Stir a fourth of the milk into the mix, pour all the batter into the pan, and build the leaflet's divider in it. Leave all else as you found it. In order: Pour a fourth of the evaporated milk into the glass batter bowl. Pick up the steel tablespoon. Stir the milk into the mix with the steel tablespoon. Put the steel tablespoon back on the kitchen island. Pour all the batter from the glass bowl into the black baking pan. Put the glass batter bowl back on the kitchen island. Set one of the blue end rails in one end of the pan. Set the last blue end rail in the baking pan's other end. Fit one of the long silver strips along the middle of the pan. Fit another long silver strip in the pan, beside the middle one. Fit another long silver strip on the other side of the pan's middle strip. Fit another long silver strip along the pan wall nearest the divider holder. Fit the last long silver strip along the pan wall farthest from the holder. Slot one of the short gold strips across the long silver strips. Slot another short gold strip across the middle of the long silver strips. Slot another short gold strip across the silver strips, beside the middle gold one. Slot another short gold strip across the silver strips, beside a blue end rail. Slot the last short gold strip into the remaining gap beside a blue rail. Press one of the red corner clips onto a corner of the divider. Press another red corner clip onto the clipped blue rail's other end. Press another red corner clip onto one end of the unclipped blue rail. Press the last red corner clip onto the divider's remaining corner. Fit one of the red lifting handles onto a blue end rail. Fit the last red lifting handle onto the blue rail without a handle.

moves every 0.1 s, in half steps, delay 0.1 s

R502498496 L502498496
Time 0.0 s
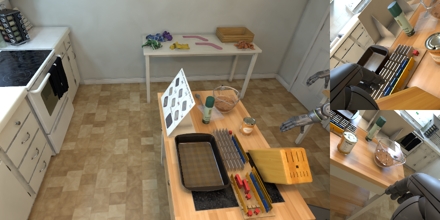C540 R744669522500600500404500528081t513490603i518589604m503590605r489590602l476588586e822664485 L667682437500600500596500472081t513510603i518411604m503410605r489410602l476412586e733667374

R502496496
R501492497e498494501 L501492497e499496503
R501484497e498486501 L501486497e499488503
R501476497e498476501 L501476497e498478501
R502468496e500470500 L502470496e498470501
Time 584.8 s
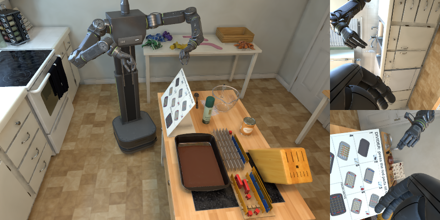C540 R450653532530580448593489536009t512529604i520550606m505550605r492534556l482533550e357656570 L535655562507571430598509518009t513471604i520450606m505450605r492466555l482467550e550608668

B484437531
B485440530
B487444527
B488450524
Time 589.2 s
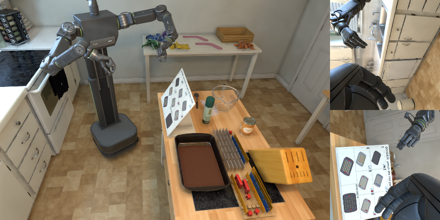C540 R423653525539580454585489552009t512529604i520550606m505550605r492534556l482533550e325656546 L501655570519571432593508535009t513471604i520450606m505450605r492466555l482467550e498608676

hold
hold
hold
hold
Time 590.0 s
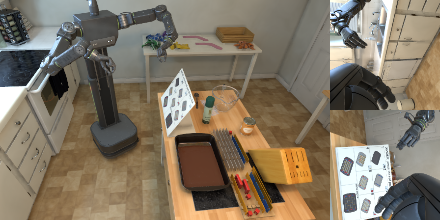C540 R423653525539580454585489552009t512529604i520550606m505550605r492534556l482533550e325656546 L501655570519571432593508535009t513471604i520450606m505450605r492466555l482467550e498608676

hold
hold
hold
hold
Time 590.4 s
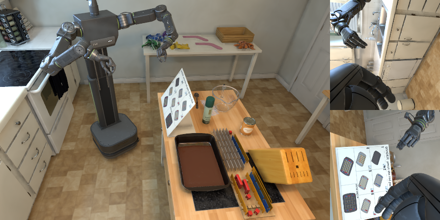C540 R423653525539580454585489552009t512529604i520550606m505550605r492534556l482533550e325656546 L501655570519571432593508535009t513471604i520450606m505450605r492466555l482467550e498608676

hold
hold
hold
hold
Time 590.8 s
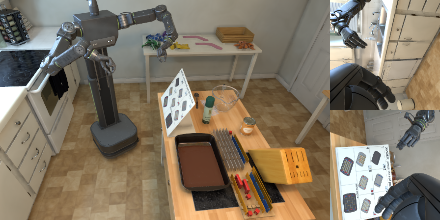C540 R423653525539580454585489552009t512529604i520550606m505550605r492534556l482533550e325656546 L501655570519571432593508535009t513471604i520450606m505450605r492466555l482467550e498608676

hold
hold
hold
hold
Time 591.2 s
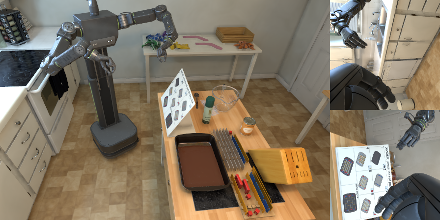C540 R423653525539580454585489552009t512529604i520550606m505550605r492534556l482533550e325656546 L501655570519571432593508535009t513471604i520450606m505450605r492466555l482467550e498608676

hold
hold
hold
hold
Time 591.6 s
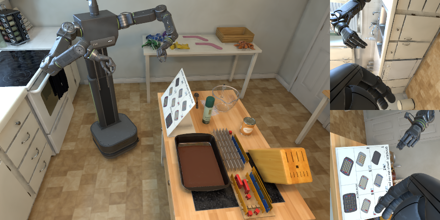C540 R423653525539580454585489552009t512529604i520550606m505550605r492534556l482533550e325656546 L501655570519571432593508535009t513471604i520450606m505450605r492466555l482467550e498608676

hold
hold
hold
hold
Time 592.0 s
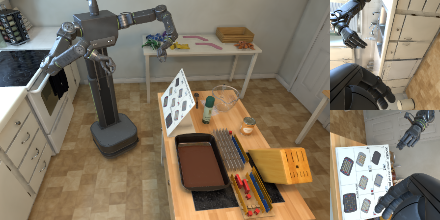C540 R423653525539580454585489552009t512529604i520550606m505550605r492534556l482533550e325656546 L501655570519571432593508535009t513471604i520450606m505450605r492466555l482467550e498608676

hold
B503498501
B507496502
B511493504
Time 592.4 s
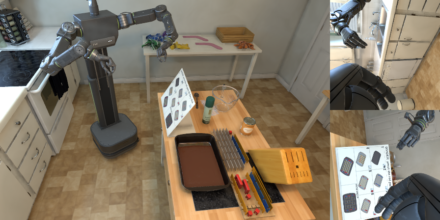C540 R423652525539580454585489552009t512529604i520550606m505550605r492534556l482533550e325656545 L502655570519571432593509535009t513471604i520450606m505450605r492466555l482467550e498608676

B515490505
B520487507
B525484508
B529481510
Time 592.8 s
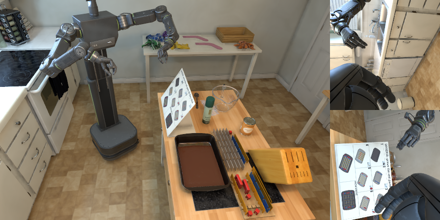C540 R426653519540580454584489553009t512529604i520550606m505550605r492534556l482533550e328656537 L504655564520571433593509537009t513471604i520450606m505450605r492466555l482467550e498609670

B532479511
B536477512
B539475513
B543473515
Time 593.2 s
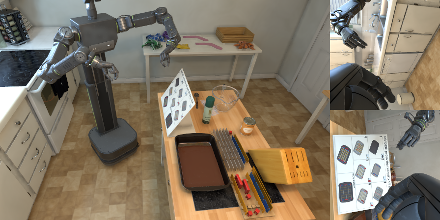C540 R431653504541580456582489556009t512529604i520550606m505550605r492534556l482533550e333656520 L507655552522571433591509540009t513471604i520450606m505450605r492466555l482467550e498609658

B546471516
B548469516
B550468517
B553467518
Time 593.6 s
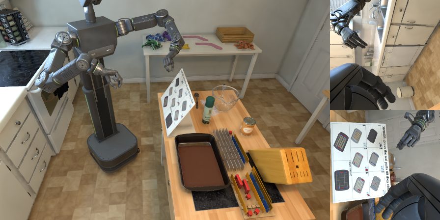C540 R440653484543580458580489560009t512529604i520550606m505550605r492534556l482533550e341656495 L514655536525571434589509544009t513471604i520450606m505450605r492466555l482467550e500609641

B555465518
B556464519
B556464519
B557464519
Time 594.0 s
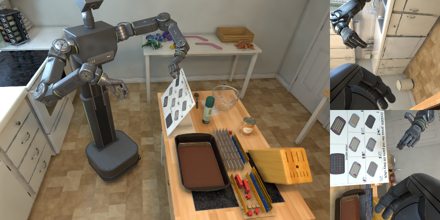C540 R452653460545580460576489564009t512529604i520550606m505550605r492534556l482533550e352656466 L522655516529571436587509549009t513471604i520450606m505450605r492466555l482467550e503608620

B558464520
B558464520
B557464519
B556465519
